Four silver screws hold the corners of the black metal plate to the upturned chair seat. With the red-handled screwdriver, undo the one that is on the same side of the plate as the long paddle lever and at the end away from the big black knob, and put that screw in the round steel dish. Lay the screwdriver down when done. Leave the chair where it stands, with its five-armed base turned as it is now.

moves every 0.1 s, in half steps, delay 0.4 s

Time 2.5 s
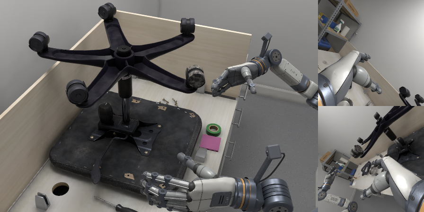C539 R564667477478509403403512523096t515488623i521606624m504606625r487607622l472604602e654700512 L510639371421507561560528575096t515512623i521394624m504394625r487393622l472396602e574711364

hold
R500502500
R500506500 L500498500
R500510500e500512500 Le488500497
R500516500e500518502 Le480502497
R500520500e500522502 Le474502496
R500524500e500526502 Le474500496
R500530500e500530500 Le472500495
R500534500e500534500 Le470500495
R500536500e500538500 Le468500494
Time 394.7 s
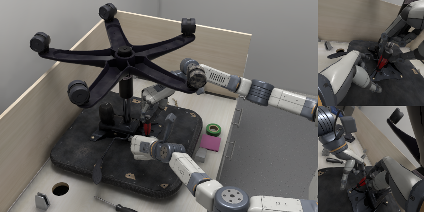C539 R498704480474595485417469453009t515531624i516564625m507545563r490543556l478541551e592686500 L497724474510568572599500486056t515501625i515403626m506456574r490460566l479461560e550681378

L499504504t500489500i500510500
L501504504t500491500i500511500
L501504504t500491500i500512500
L501504504t500495500
L499504504t500493498i501509498m500500499r500500499l500500499
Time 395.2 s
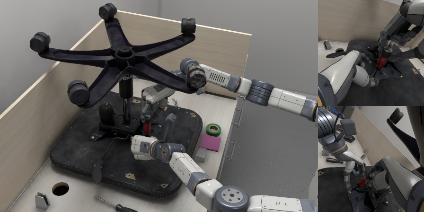C539 R498704480474595485417469453009t515531624i516564625m507545563r490543556l478541551e592686500 L497725475510568572599500486030t515483625i515420626m506456574r490460566l479461560e550682379

L499504504t500497500i500504500m500500501r500499500
L500504502t500492498i501509498m500500499r500500499
L500504502t501485496i502516495m500500497r500500497l501500497e501492502
L499504504t500498499i500503499m500499500r500501500l501500500e500492508
L499502504t499505502i498493502m500500502r500500501e501498504
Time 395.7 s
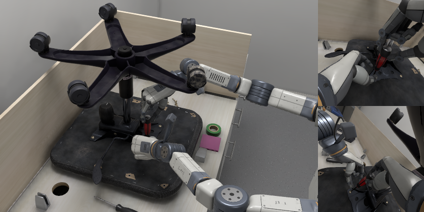C539 R498704480474595485417469453009t515531624i516564625m507545563r490543556l478541551e592686500 L497726476510568572599500486013t515473624i516434625m506457574r490460566l478461559e550682380

L501504504m500500502l500500502
L501504504
Lt500502500i500498500
L500504502
hold
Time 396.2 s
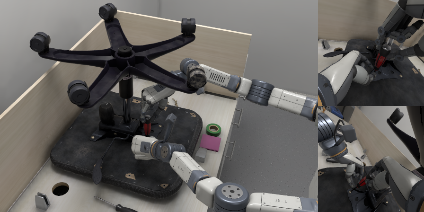C539 R498704480474595484417469453009t515531624i516564625m507545563r490543556l478541551e592686500 L497727477510568572599500486008t515469624i516437625m506456574r490460565l479461559e550681381

L500502502
hold
hold
L499504504t500495500i500504500
L501506506
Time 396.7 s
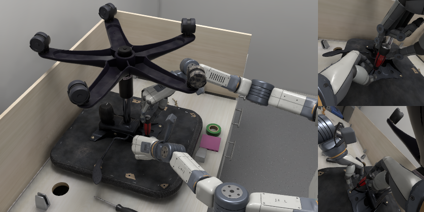C539 R498704480474595485417469453009t515531624i516564625m507545563r490543556l478541551e592686500 L497728477510568572599500486012t515473624i515434625m506456574r490460566l479461559e550682382

L500508508t500495500
L500508508t500496500i500504500
L501508506t500496500i500504500
L501506504t500496500i500504500
Lt500496500i500504500
Lt500496500i500504500
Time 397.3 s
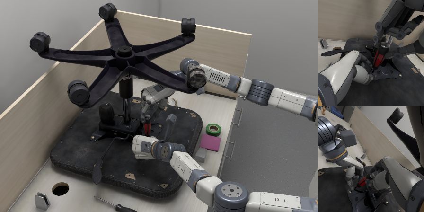C539 R498704480474595485417469453009t515531624i516564625m507545563r490543556l478541551e592686500 L497729479510568572599500486006t515468624i515437625m506456574r490460566l479461559e551683383

Lt500496500i500504500
Lt500496500i501505500
Lt500496500i500500499
Lt500498499i500504499
Lt501496498i501505498m500500498r500500498l500500498
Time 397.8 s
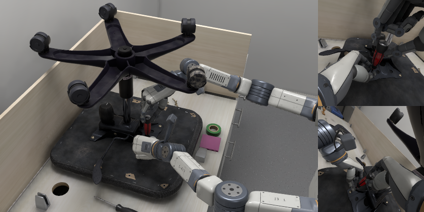C539 R498704480474595485417469453009t515531624i516564625m507545563r490543556l478541551e592686500 L498730480510568572599500486000t515463624i516443625m506456574r490460566l479461559e551684384

Lt500496498i501507498m500500497r500500497
Lm500500497l501500497
Li501505499m500500497r500500497l501499498
Lm500500497r500499498
hold
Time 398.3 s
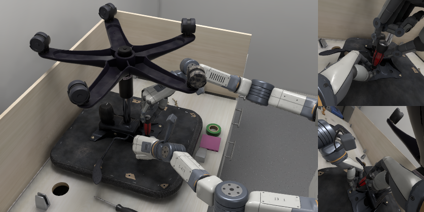C539 R498704480474595484417469453009t515531624i516564625m507545563r490543556l478541551e592686500 L498730480510568572599500486000t515460624i516444626m506456573r490460565l478461559e551684384

hold
Rt501510498i501491498m500500501
Rt500500499i500501500m500500502r500500501l500500501
Rt500495500i500505500m500500503r500499502l500499502
Rr500499503
Rt501496501i499502500m500500502l501499502
Rm500500502r500500502l501500502
Rt502500500
Rt501503499i500497499m500500502r500500502
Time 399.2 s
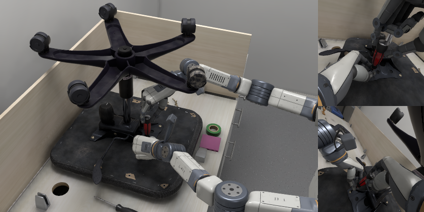C539 R498704480474595485417470453011t515530624i515567625m507545564r490542557l478541552e592686500 L498730480510568572599500486000t515460624i517445626m506456568r490459562l479460556e551684384

Rt501509498i501491498l500500501
Rt500514497i502486497
Rt497513497i502486497m500500501l500500501 Lt501496499r500500499l500500499
L498500500
Rt497512497i503487497
Rt497513497i504487497
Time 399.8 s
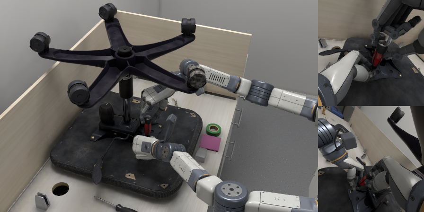C539 R498705480474595484417470453011t517529624i515566625m507545568r490542561l478540555e592686500 L498730480510568572599500486000t515461624i517445626m506456568r490459562l479460556e551684384

Rt497513497i505486496r500500501 L500500500
Rt496514497i504486496m500500501
Rt497515497i504485496
Rt499515498
Rt500515498i501486497
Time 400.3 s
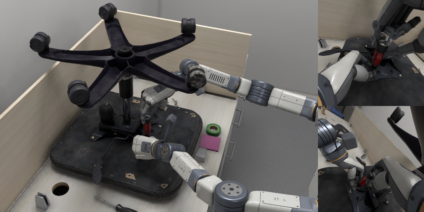C539 R498705480474595485417470453008t513531624i518565625m507545569r490542561l478540556e592686500 L497730480510568572599500486000t515461624i517445626m506456568r490459561l479460555e551684384

Rt496502500i503498500
Rt495499500i504500500l501500501
Rt495497500i505503500
Rt498496500i503504500
Rt504493500i496507500
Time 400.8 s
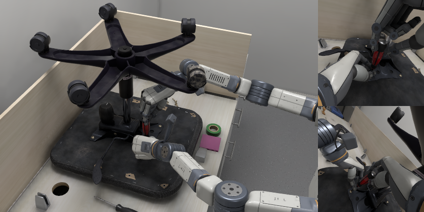C539 R498705480474595485417470453000t504537624i526559625m507545570r490542562l478540556e592686500 L497730480510568572599500486000t516460624i517445626m506456568r490459561l479460555e551684384

Rt512492500i489508500
Rt515493500i485506500
Rt513498500i489501500
Rt507505499i495494499
Rt502511498i499488498 Li500506498
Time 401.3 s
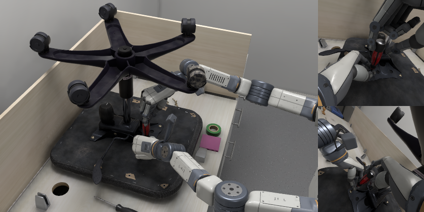C539 R498705480474595485417470453008t502531624i528565625m507545570r490542562l479540557e593686500 L497730480510568572599500486000t516460624i517446626m506456568r490459561l479460555e551684384

Rt500514497i501486497
Rt497510497i501489497
Rt497507498i502492498
Rt496504499i502495498
Rt496504499i503496499
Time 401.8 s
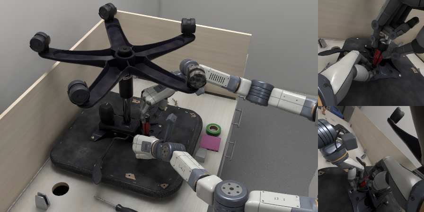C539 R498705480474595484417470453002t517535623i516560624m507545570r490542562l479540557e592686500 L498730480510568573599500486000t516459624i516444626m506456568r490459561l479460555e551684385

Rt496505499i504497499 Lt500498500
Rt495505499i504497499
Rt495505500i503496499
Rt496505500i502496499
Ri502497500 Lt499499499
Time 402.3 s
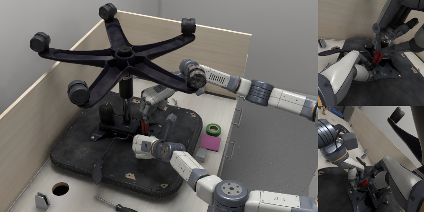C539 R498705480474595484417470453000t514541622i519554622m507545570r490542562l479540557e592686500 L497729480510568573599500486000t516459624i516443626m506456568r490459561l479460555e551684385

Rt491492502i506508503
Rt489489502i508511503
Rt490489501i507511502
Rt499491500i500509501
Rt508491500i492509501
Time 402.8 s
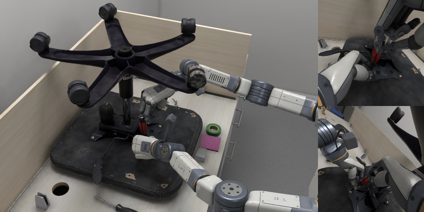C539 R498705480474595484417470453000t510546622i524550622m507545570r490542562l479540557e593686500 L497729480510568573599500486000t516458624i516443626m506456568r490459561l479460555e551684384

Rt514492500i486508500
Rt514494500i486505500 Lt500498500
Rt509501499i492498499
Rt504509499i498491499
Rt501514498i501486498 Lt500497499
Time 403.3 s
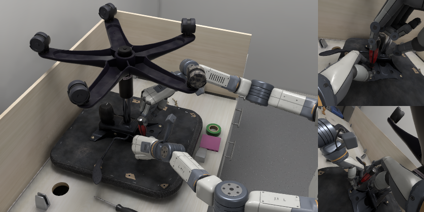C539 R498705480474595484417470453010t505530624i526566625m507545570r490542562l479540557e593686500 L497729480510568573599500486000t515458623i516443626m506456568r490459561l479460555e551684384

Rt498512498i502487498
hold
Rt497504499i502496499
Rt497503499i503498499
Rt496503499i503498499
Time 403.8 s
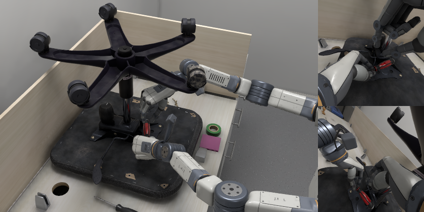C539 R498705480474595485417470453000t516539622i516556623m507545570r490542562l479540557e593686500 L497730480510568572599500486000t515460624i516447625m506456568r490459561l479460555e551684384

Rt496504499i504498499
Rt496504500i503497499
Rt497505501i503497500
Ri502497500
Rt500500501i502500501
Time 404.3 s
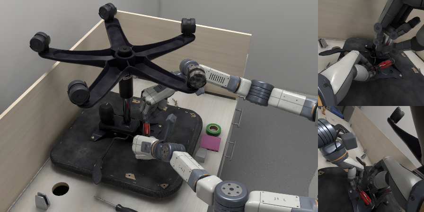C539 R498705480474595484417470453000t512542621i520553622m507545570r490542562l479540557e592686500 L497730480510568572599500486000t515460624i516447625m506456568r490459561l479460555e551684384

Rt497495502i503504502
Rt492489502i506510503
Rt491489501i507511502
Rt496490500i503510501
Rt504490500i495509500
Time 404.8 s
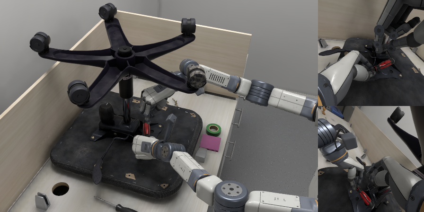C539 R498705480474595484417470453000t508546622i524550622m507545570r490542562l479540557e592686500 L497730480510568572599500486000t515460624i516447625m506456568r490459561l479460555e551684384

Rt512491500i489508500
Rt514493500i487505500
Rt499501500i501499500
Rt502499500i496500500m499499504r500500502l500499501
Rt503498500m499499505l500499503
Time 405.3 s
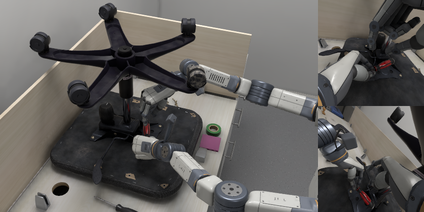C539 R498705480474595484417470453009t503531624i527565625m507545570r490542562l479540557e593686500 L497730480510568572599500486000t515460624i516447625m506456568r490459561l479460555e551684384

Rt506494500i493504500
R502506511500506500500t503490500i497508500r500499501
R501512523500516500500r500499501
R501520537500524500500
R501526548500530500500r500499501
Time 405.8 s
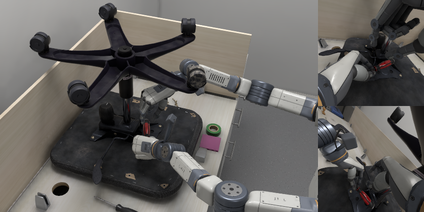C539 R498705480474595484417470453016t514525624i516569625m506544574r490542564l478539559e593686500 L497730480510568572599500486000t515460624i516447625m506456568r490459561l479460555e551684384

R500528551500534502500
R498528551500534502500
R499528547502530500500
R500532543502526500500
R499528531500520500500
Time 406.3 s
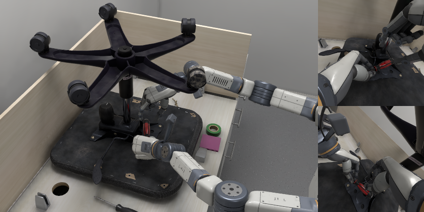C539 R499709489471595490410470470027t515517624i515576625m506544574r490540565l478539560e596689503 L497730480510568572599500486000t515460624i516447625m506456568r490459561l479460555e551684384

R497526520500512500500
R496522509
R499526504500502500500
R499524504
R497524503
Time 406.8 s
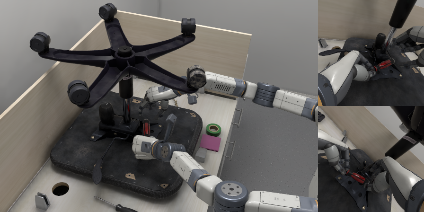C539 R498718500469595498405469493027t515517624i515576625m506544574r490540566l478539560e601694507 L497730480510568572599500486000t515460624i516447625m506456568r490459561l479460555e551684384

R498524501
R498524501
R499514504
R500506502
R500500500
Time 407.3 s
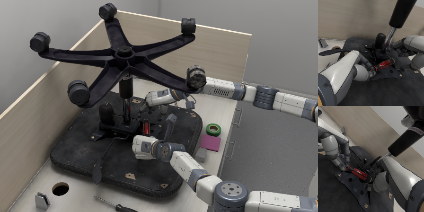C539 R498724501469595498405469493027t515517624i515576625m506544574r490540566l478539560e601696506 L497730480510568572599500486000t515460624i516447625m506456568r490459561l479460555e551684384

hold
Rt501504500i500497500
R499500496t501506500i500496500
R499500494t500505500i500496500
Rt500504500i500496500
Rt500504500i500496500
Rt500504500i500496500
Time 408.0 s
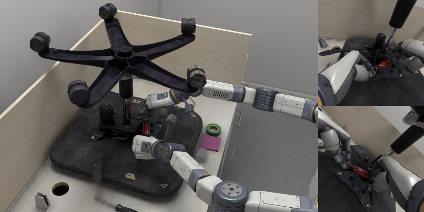C539 R497726502469595498405469494025t515519624i515575625m506544574r490540566l478539560e601697505 L497730480510568572599500486000t515460624i516447625m506456568r490459561l479460555e551684384

Rt500504500i500496500
Rt500504500i500496500
Rt500504500i500496500
Rt500504500i500496500
Rt500502499i500497499
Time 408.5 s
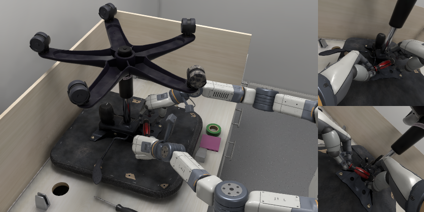C539 R497726501469595498405469493017t515525624i516570625m506544574r490540566l478539560e601697505 L497730480510568572599500486000t515460624i516447625m506456568r490459561l479460555e551684384

Rt501509497i501490497m500500498r500500498l501500498
Rt501517495i502483495m500500497r500500497
Rt501519494i502481494l501500497
Rt500511497i501490497m500500497r500500497
Rt500497501i500502501m500500497r500500497l500500498
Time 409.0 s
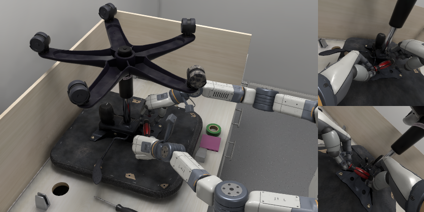C539 R497726501469595498405469493012t515528625i516567626m506544574r490540566l478539560e601697505 L497730480510568572599500486000t515460624i516447625m506456568r490459561l479460555e551684384

Rt500498501i500502501m500500497r500500497l500500498
Rt499492503i498508503m500500503r500500503l500500502
Rt499497503i499504503m500500505r500500505l500499504
hold
Rt500503501i500497501l500500502
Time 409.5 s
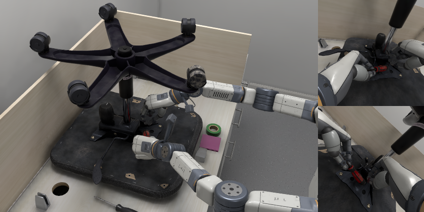C539 R497726501469595498405469493000t516541621i517554622m506544570r490540562l479539556e601697505 L497730480510568572599500486000t515459624i516447625m506456568r490459561l479460555e551684384

Rt500505500i500495500 L500500500
Rt500505500i501494500
Rt500486500i499512500
Rt500479500i499519500
hold
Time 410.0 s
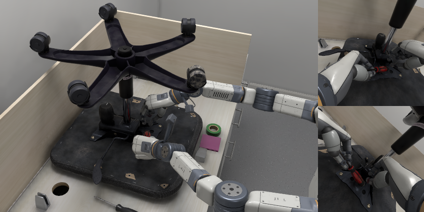C539 R497726501469595498405469493000t515538625i516558626m506544574r490540566l479539560e601697505 L497730480510568572599500486000t515459624i516447625m506456568r490459561l479460555e551684384

hold
hold
hold
hold
hold
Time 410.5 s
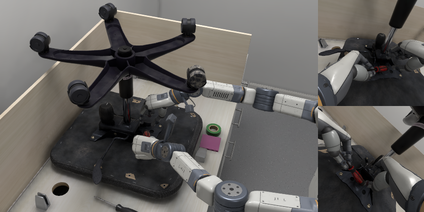C539 R497726501469595498405469493020t515523625i515571626m506544574r490540566l479539560e601697505 L497730480510568572599500486000t515459624i516447625m506456568r490459561l479460555e551684384

hold
hold
R500506500494502499500
R501514496482506498500
R501520494474508496500
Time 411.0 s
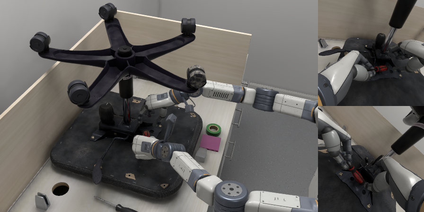C539 R497726501469595498405469493025t515519624i515574626m506544574r490540566l479539560e601697505 L497730480510568572599500486000t515459624i516447625m506456568r490459561l479460555e551684384

R501522494472508495500
R501522494474508496500
R501524496476508496500
R500518498482506498500
hold
